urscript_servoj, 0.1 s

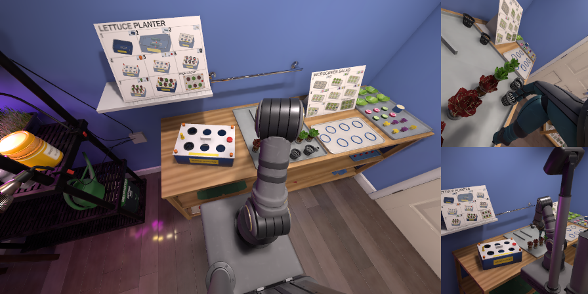R joints 6 27 -25 116 -46 31 102, 392 -276 894, -1 0 -100, 0 -100 0, 72, tips 13 -3 104, 20 82 106, 6 81 105. Torso joints 555. Base. Head -13 55. Camera 10 142 1516, 56 -13 -82, -23 -97 0
servoj([0.0990, 0.4676, -0.4319, 2.0183, -0.8093, 0.5429, 1.7830])
rq_move(28)
set_thumb([0.013, -0.003, 0.104])
set_index([0.020, 0.082, 0.106])
set_middle([0.006, 0.081, 0.105])
set_torso([0.555])
set_base([0.000, 0.000, 0.0000])
set_head([-0.2312, 0.9560])

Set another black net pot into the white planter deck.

servoj([0.2561, 0.5846, -0.4306, 1.8531, -0.6806, 0.5839, 1.7117])
rq_move(29)
set_middle([0.005, 0.081, 0.105])
